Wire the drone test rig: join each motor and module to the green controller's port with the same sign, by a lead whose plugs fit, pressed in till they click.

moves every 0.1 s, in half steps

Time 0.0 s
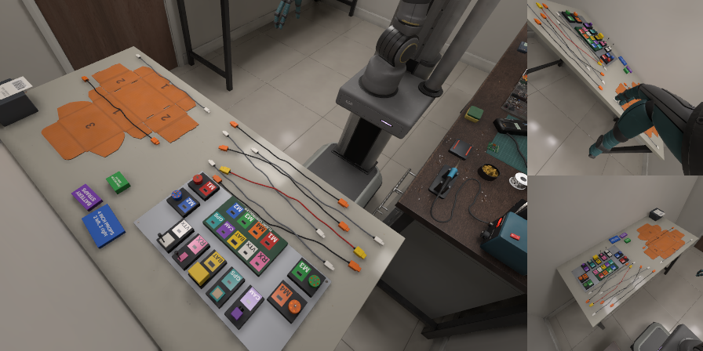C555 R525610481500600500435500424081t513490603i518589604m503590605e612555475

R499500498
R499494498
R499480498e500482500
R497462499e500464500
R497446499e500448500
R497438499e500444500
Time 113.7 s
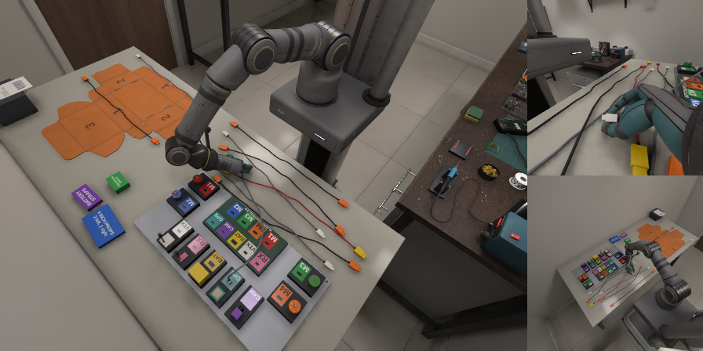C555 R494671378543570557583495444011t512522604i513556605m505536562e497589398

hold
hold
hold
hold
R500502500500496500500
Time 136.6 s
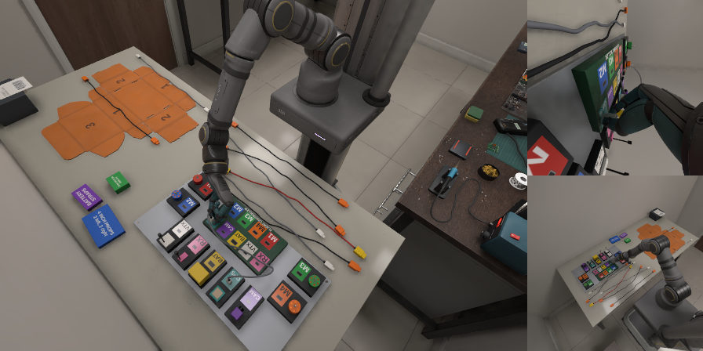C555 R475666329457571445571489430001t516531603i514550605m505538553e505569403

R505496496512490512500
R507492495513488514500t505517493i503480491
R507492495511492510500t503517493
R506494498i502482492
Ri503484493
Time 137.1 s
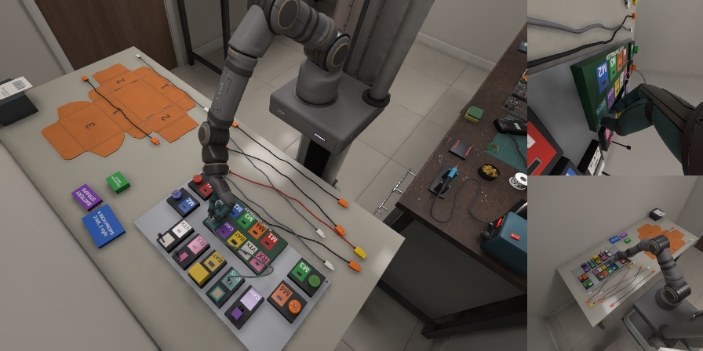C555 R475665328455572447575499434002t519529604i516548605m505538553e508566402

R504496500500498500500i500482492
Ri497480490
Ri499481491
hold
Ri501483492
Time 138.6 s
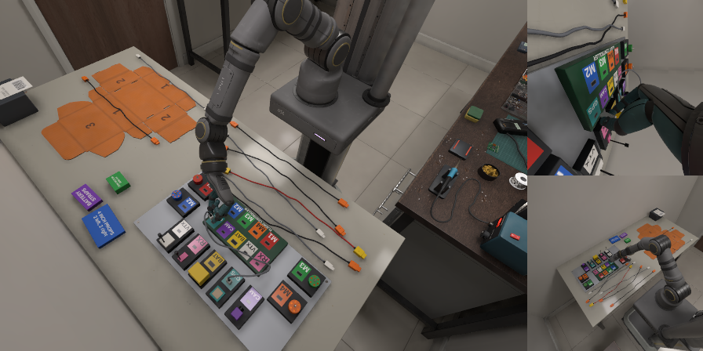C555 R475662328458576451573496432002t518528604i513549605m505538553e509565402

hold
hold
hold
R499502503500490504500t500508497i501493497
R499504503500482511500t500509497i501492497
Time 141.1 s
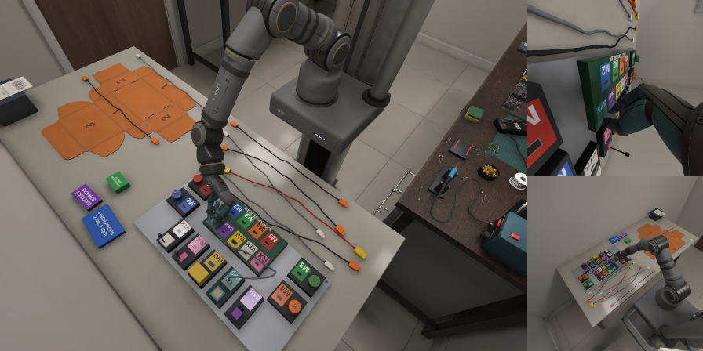C555 R475665328460572444582501443001t515530604i515549605m505538553e507568401

R501504502482520495500t504517493i502481492
R500508504482522493500t504516494i503483493
R499508503487516495500t503515494i503484493
R496508502
R496508502t503514495
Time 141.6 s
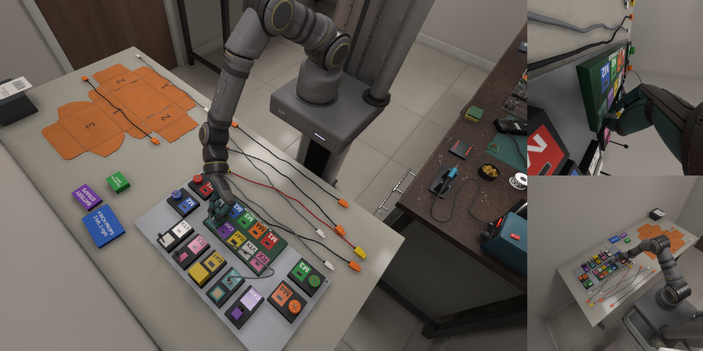C555 R475665329456568441575493434001t516530604i514549605m505538553e505569403

R497506499499502498500i502485494
Rt503513495
hold
Ri502486495
hold
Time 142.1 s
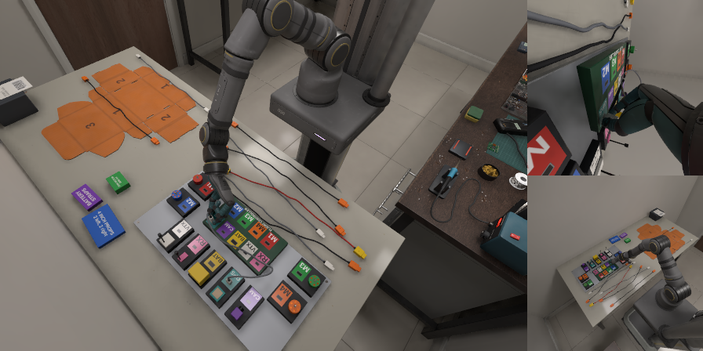C555 R475665329456568441575492434001t516530604i513549605m505538553e505569403

hold
R497510499507490506500t503521491i504478490m500500501
R496516500511482510500t504528486i506471484
R496520500511484510500t505529485i507470483
R494520502
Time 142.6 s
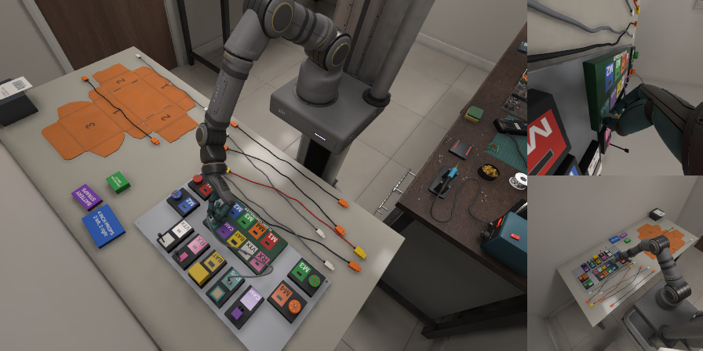C555 R475666329457568440580498440000t516531603i513550605m505538553e505569402

R494522502m500500499
R494522501t502528485i507469482
R494522501
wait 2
R494520501
hold
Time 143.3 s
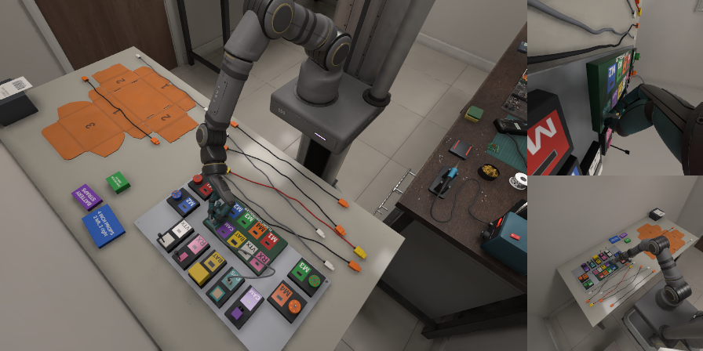C555 R475667329457567440580498440000t513532603i513550605m505538552e505570402

hold
R496514500504500500500t503521490i505475488
R498506501t501508497i502491497
R498500501t500499500i500501500
R500494500t500499500i500501500
R499480498501498493500t500498500i500501500
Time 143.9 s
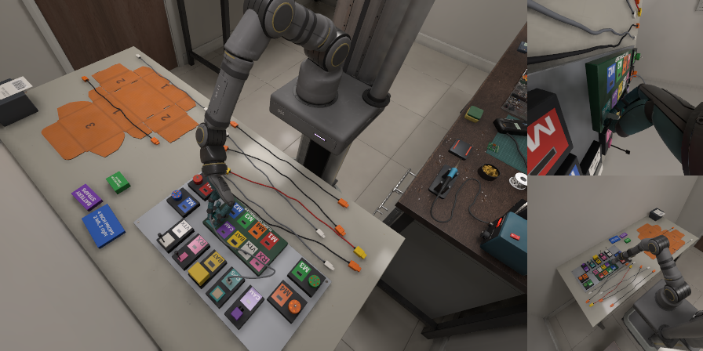C555 R475666329457568441580499440003t513530603i513553606m505538552e505569402

R498468496500496485500t500498500i500501500
R498464496499496477500t500497500
R497470499499496477500
R498482501499498483500t500499500
R498494501t500499501m500499504
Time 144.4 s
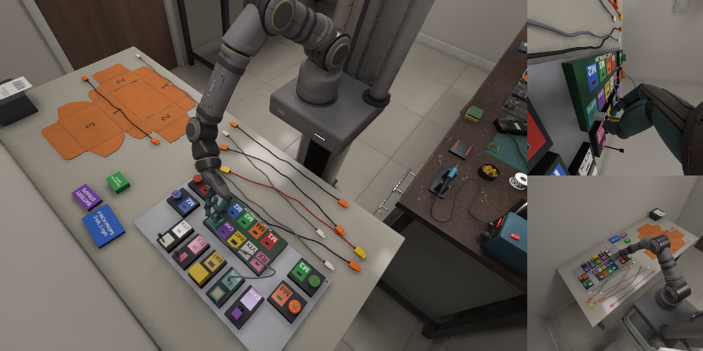C555 R475661328468573440581488442006t513527603i513554606m505538552e505568403

Rt500498501
Rm500499507
Rm500500504
Rt500504500i501493499m500500506
hold
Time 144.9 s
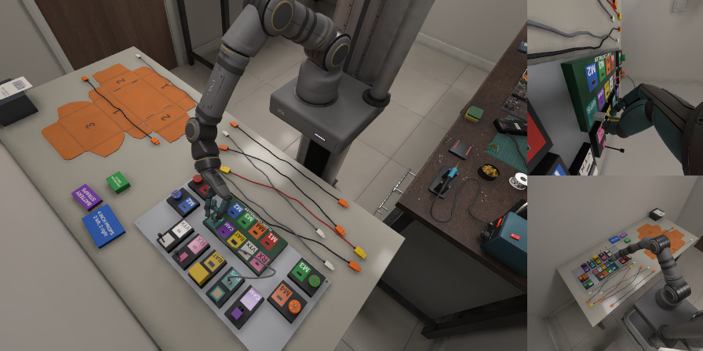C555 R475661328468573440581487442004t513527604i513551606m506536561e505568403

Ri501493500
Rt499503500i500495500
Rt499503500i500495500
Rt500503500i501494499
Rt500504501i501494499
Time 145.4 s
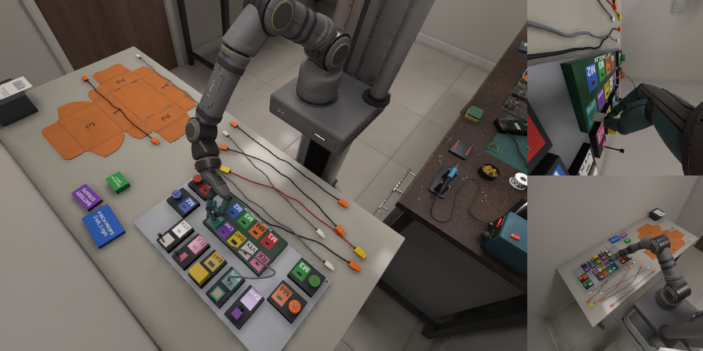C555 R475661328468573440581487442000t513531604i514545606m506536563e505568403

Rt500504500i501494498
Rt500505500i501494498
Ri500496499
Rt501512496i502488496m500500498
Rt502520492i504480492m500500497
Rt503525489i505475488
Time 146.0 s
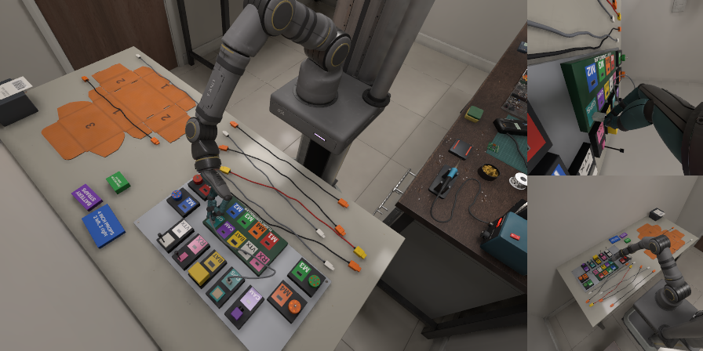C555 R475661328468573440581487442000t513532605i514543606m506537561e505568403

Rm500500497
R498504501499498498500t503525489i505477488m500500497
R498510501
R496516502499498498500m500500497
R496522502497496497500
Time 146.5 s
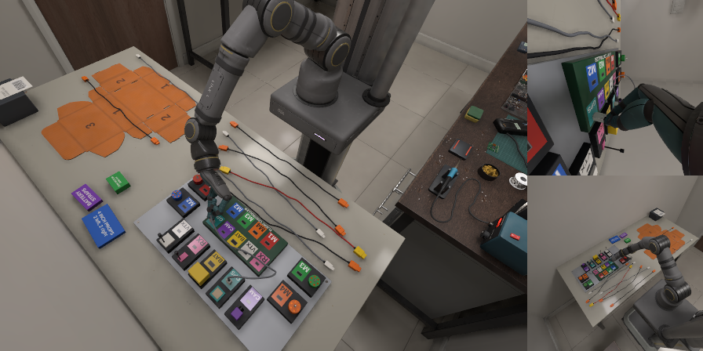C555 R475661328469573439581486443000t512534605i514542605m506537557e505569403

R496526502496496495500t503524489m500500497
R496530502498494494500
R496528502m500500498
R493524503501498497500m500501498
hold
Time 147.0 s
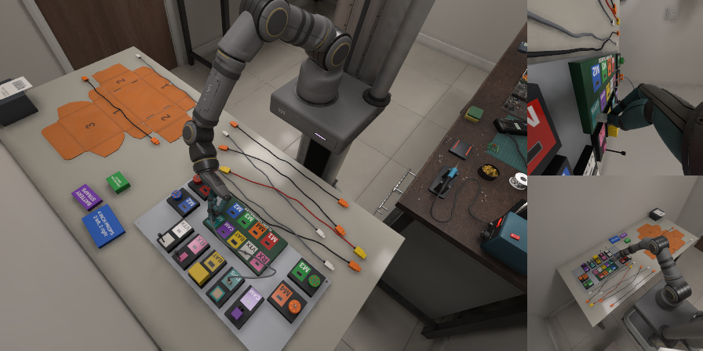C555 R475662328473571435583483446000t509537604i514542605m506537553e503572403

hold
hold
R496510502
R498500501t506520491
R500498500t505513494i503484492m500500502
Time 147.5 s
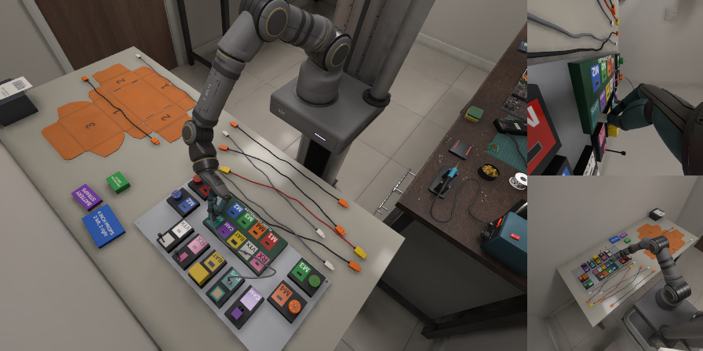C555 R475662328473572436583483446000t509538604i514542605m506538553e503572403

Rt504499499i500499498m500500505
R498500501t504490501i499509500m500499509
Rt504488501i498511500
Rt504489501i498511501m500500502
Rt503492500i499508500m500500502
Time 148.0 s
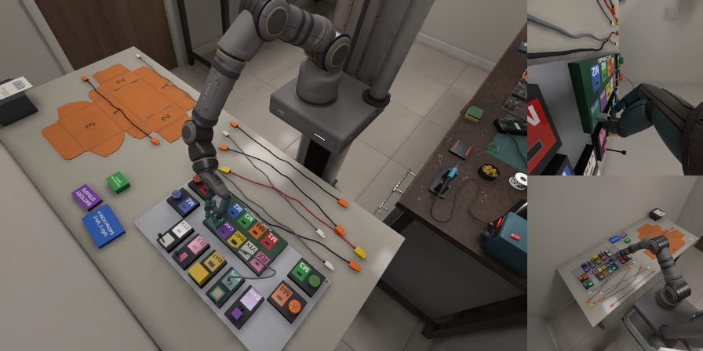C555 R475662329473572436582483446007t513526604i513553605m506537561e503571403

Rt501498500i500502500
R500498500t500501500i500499500
R502494504t499502500i500498500
R504490509
R507482517i500499500
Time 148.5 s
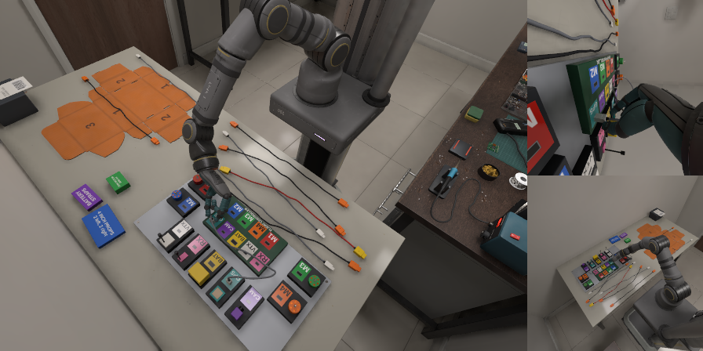C555 R475661329473572436582483446007t513525604i513553605m506537562e503570403

R510474528
R520456550499500503500
R529440572500502504500
R536434583501508517500
R538438582505514533500
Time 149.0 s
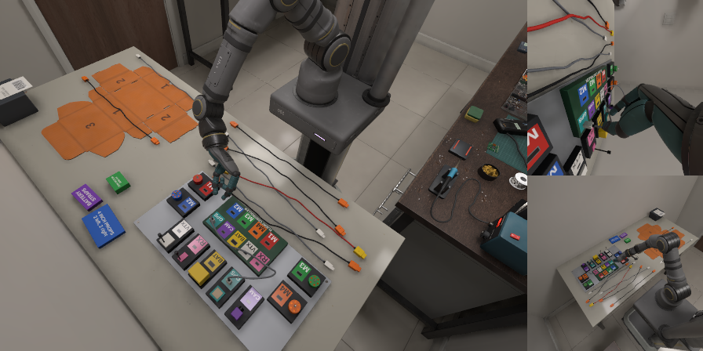C555 R480651342468571437582488444006t513526604i513553605m506537562e510559410

R534452568510516548500
R529464557516518558500
R524474544523516562500
R520482537529512562500
R517488534537508556500
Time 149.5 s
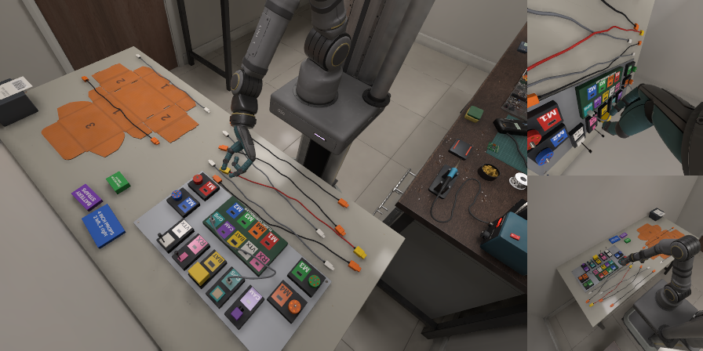C555 R485644353434557451571529436006t513526604i513553605m506537562e529544420

R515492530544504551500
R514494527552500545500
R510496524555498537500
R505498517549498527500e509496511
R501498513536498517500e488500514
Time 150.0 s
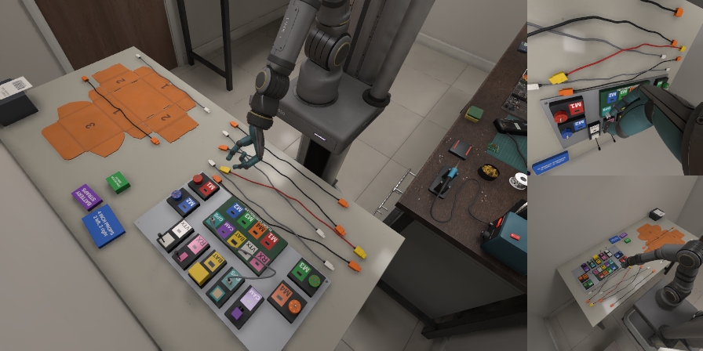C555 R487642359419550470558568454006t513526604i513553605m506537562e539541424

R499498507526498509500e481500512
R501498506521496504500
R503500503521496504500
R503500503521496504500
R502502506533494505500
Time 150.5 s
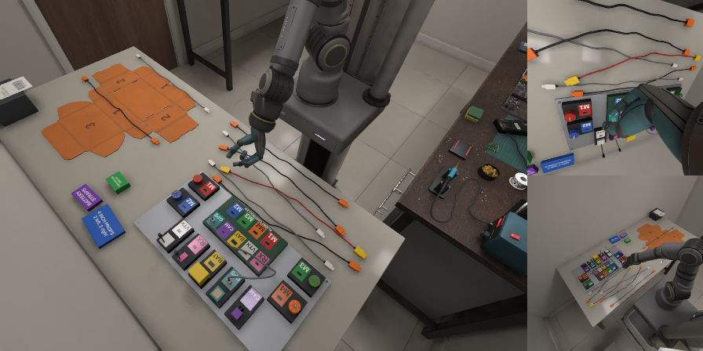C555 R487642360417551477556577468006t513526604i513553605m506537562e536541426

R502502510546492506500
R501504513561488504500
R501506513567484499500t501506498i501494498m500500499
R501508513569482494500t500502500i500498500m499500500
R501510513570482490500t500503499i500497499
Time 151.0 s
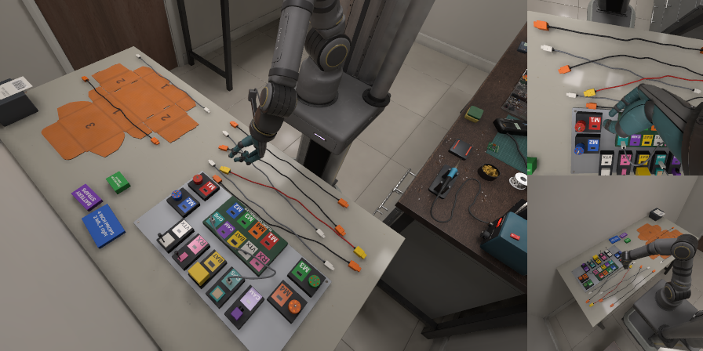C555 R488644363419557492557582510002t513528604i513550605m505537562e527545421

R500512511568480486500t501509497i502491497m500500498
R500516511568480481500t500500501i500500501m500500501
R500518509567480478500t500501500i500500501m501500500
R498522510566482476500t501507498i501493498m500500498
R497524508565482474500t500501500i500498499m500501500
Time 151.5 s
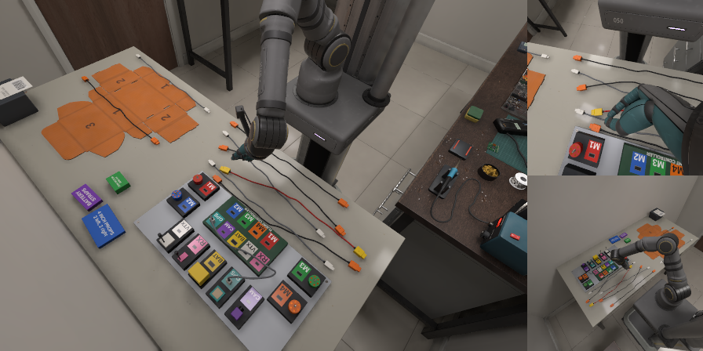C555 R488648366428569511563557553000t514534602i514544604m505537561e515556409

R496528506564480472500t499496502i499504501m500500501
R498536505563480470500t499495502m500500502
R497542503563482470500
R497550503560484472500
R497558503554486474500
